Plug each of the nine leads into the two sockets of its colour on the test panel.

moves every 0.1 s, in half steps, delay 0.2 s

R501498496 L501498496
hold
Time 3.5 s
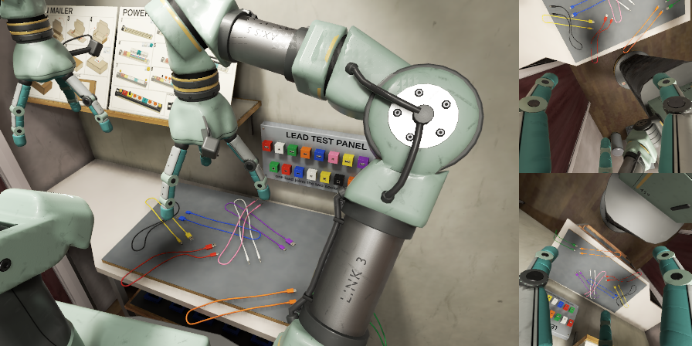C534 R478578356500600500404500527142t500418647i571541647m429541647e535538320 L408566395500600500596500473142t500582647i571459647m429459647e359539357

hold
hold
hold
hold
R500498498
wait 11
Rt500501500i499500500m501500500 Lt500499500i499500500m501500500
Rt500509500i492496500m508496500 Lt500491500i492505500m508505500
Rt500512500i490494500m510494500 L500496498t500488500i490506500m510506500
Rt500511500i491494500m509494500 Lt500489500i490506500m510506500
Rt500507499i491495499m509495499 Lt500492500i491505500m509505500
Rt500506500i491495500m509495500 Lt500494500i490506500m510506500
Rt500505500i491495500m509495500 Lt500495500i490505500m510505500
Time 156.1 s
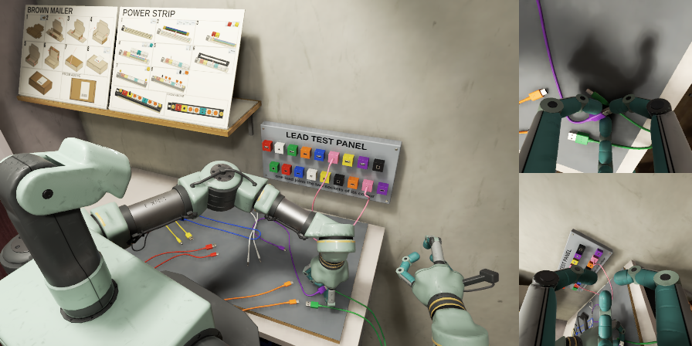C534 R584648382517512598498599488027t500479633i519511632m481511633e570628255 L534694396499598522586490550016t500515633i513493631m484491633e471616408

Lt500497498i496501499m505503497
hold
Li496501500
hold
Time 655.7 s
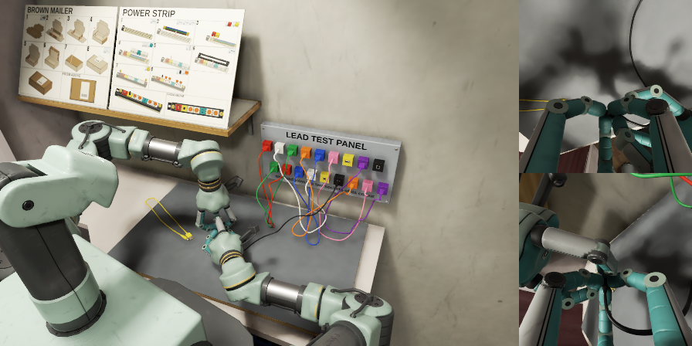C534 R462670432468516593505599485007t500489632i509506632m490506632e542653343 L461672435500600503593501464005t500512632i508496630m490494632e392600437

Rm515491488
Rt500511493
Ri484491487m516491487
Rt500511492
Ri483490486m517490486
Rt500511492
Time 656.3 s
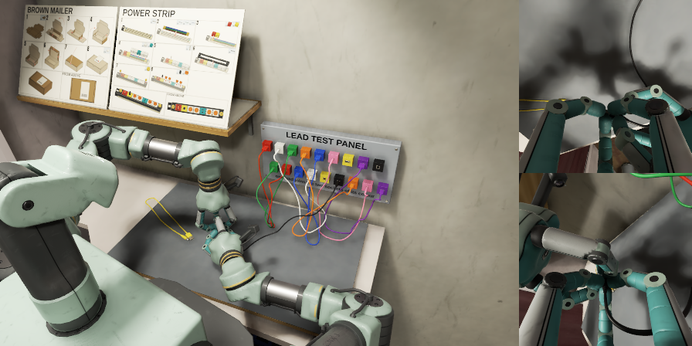C534 R462670432468516593505599485006t500489632i510506632m490506632e542653343 L461672435500600503593501464006t500512632i508496631m490494632e392600437

Ri482490485m517490485
Rt500512491i482490484
R501496496m518489484
R501496494
Rt500513490i481490483
Rm519489483
Ri480489482
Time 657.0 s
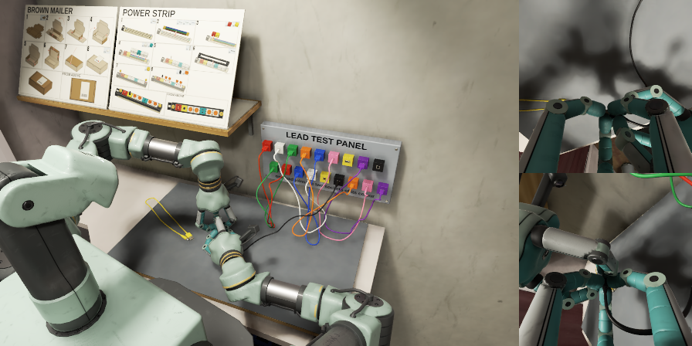C534 R462670432468516593505599485006t500489632i510506632m491506632e542653343 L461672435500600503593501464006t500512632i508496631m490494632e392600437

Rt500514490m519488482
hold
Lt500499499m501501499
Lt500501500m500500501
Lt500502500i501499500m499499500
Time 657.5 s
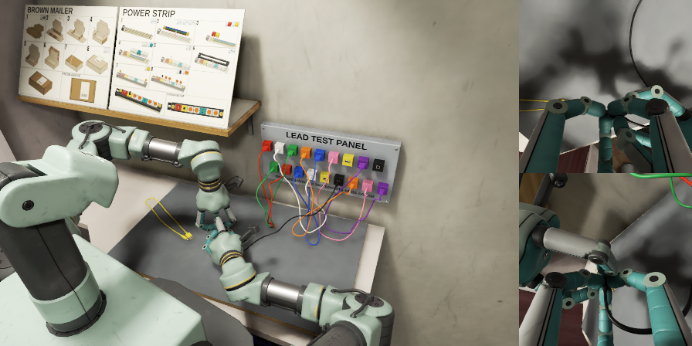C534 R462670432468516593505599485006t500489632i510506632m491506632e542653343 L461672435500600503593501464006t500513632i508496631m490494632e392600437

Lt500503500i503498500m497499500
Lt500504500i504498500m496498500
Lt500505500i506497501m495497500
Li506497501m496498500
Lt500503501i505497502
Lt500503501
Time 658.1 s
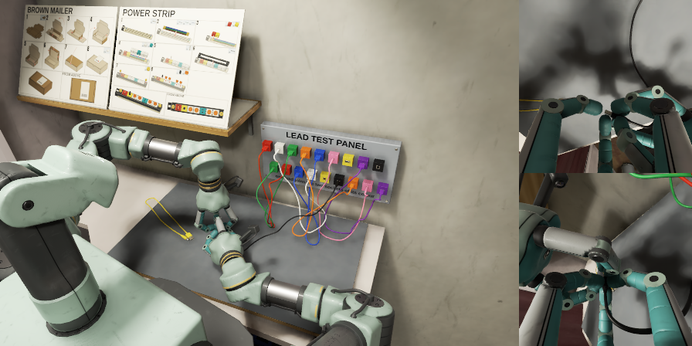C534 R462670432468516593505599485006t500489632i510506632m491506632e542653343 L461672436500600503593501464017t500518632i513493631m486491632e392600437

Lm499500501
L499494498t500502501
L498490501
R500496498 L494484509
Ri479490481 L486476517t500499500
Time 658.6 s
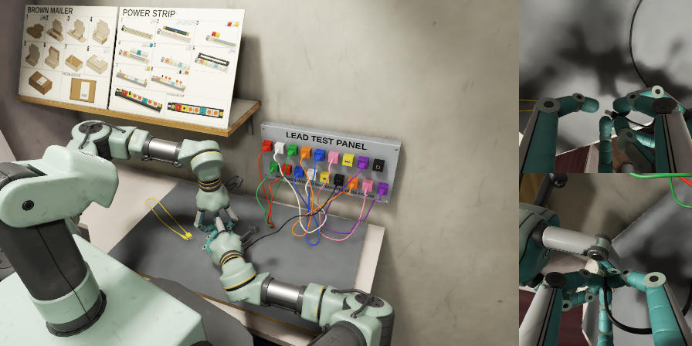C534 R462670432468516593505599485006t500489632i510506632m491506632e542653343 L461672436500600503593501464023t500520632i516491632m484491633e392600437

R507494497 L470472524
R518492494502504500500 L446470529e448480492
R537484490502510500500 L421472529t500499500
R563476486504516501500 L402472526498500501500
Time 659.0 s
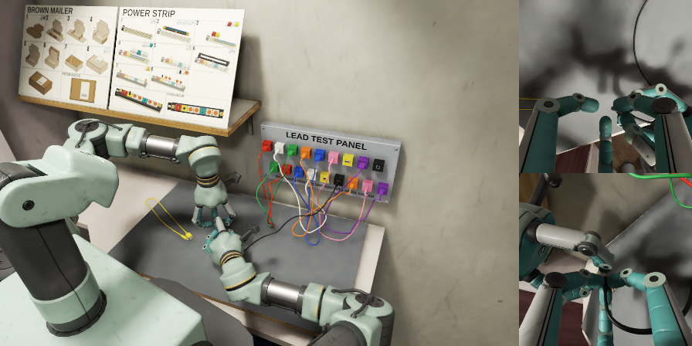C534 R462670432468516593505599485006t500490632i510506632m491506632e542653343 L459669438500600503593501464023t500520633i516491632m483491633e390598437

R590466482506522501500 L403474521496500501500
R612460477508526502500 L417476512494500501500
R627454476508530502500 L441482505
R635452474508532500500e555482439
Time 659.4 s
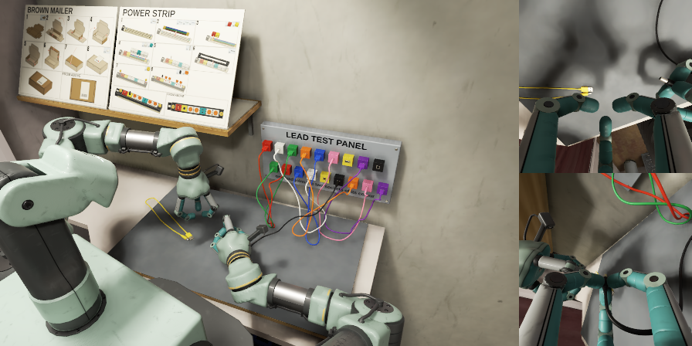C534 R471667430474514596504599486006t500490632i510506632m491506632e546653339 L446665443500600502593501464022t500519633i516491632m483491633e377595434

R637450474508534500500e553478440
R637450474508534500500
R635450474508534500500
R635450474508534500500
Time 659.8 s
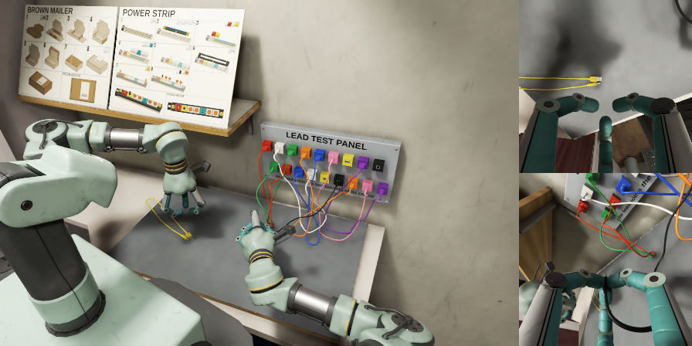C534 R489661427488511599502599489006t500490632i510506632m491506632e555651329 L439663444500600500593500464022t500519633i516491632m483491633e370595432

R635450474508534500500
R637452474508534500500
R637452476508532500500
R637450476506532499500
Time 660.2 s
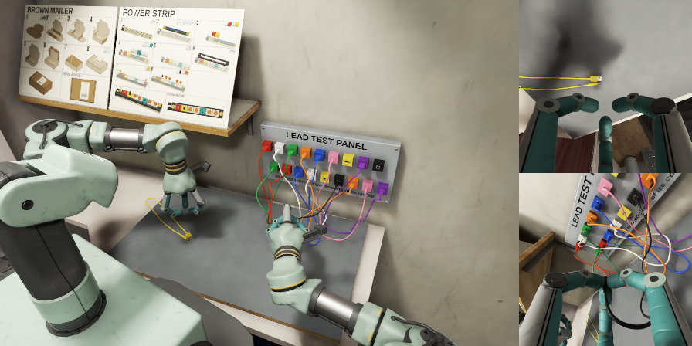C534 R514653423509506599500600494006t500490632i510506632m491506632e562648319 L438663444500600500593500464022t500519633i516491632m483491633e369595432

R635450476507534497500e531464456
R635452476507534497500e526466459
R629454483507532497500
R622458495507528497500
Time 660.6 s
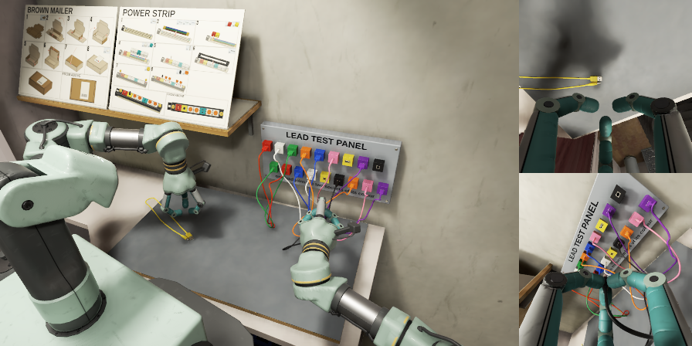C534 R536645420526503596499600497006t500490632i510506632m491506632e567644311 L438663444500600500593500464022t500519633i516491632m483491633e369595432

R607464517504522499500
R591472542504516499500
R571478564
R558486579
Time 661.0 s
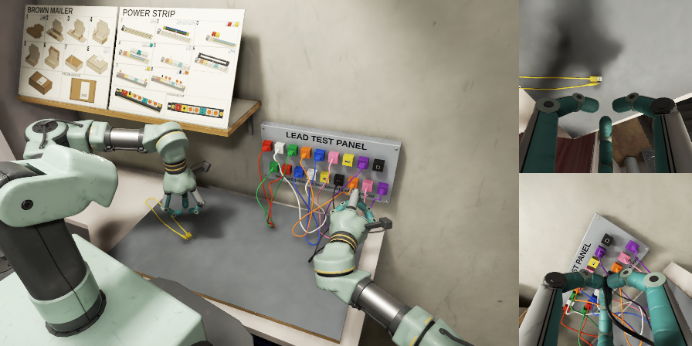C534 R557639419541499591501600501006t500490632i510506632m491506632e570639306 L438663444500600500593500464022t500519633i516491632m483491633e370595432

R545490580500502500500
R535492572
R525494553
R517494535
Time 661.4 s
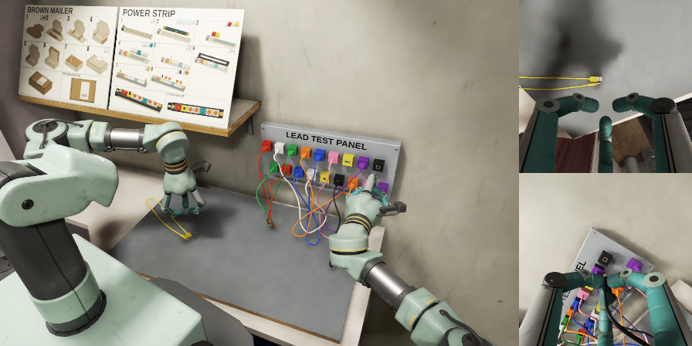C534 R567637430545498589501600502006t500490632i510506632m491506632e569636313 L438663444500600500593500464022t500519633i516491632m483491633e370595432

R510496519
hold
hold
Rt500513490i478491480
